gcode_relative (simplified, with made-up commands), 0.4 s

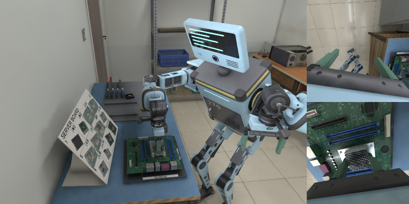R 562 -8 70, 0 0 -100, -49 -87 0, 57. L 380 379 225, -1 0 -100, 71 -71 -1, 110. Base. Camera 1043 647 751, -50 -72 -48, -82 58 -1

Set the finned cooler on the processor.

T1 G91 G1 X0.1 Y-0.2 Z-1.2 A0.0 B0.0 C0.0 S72.3
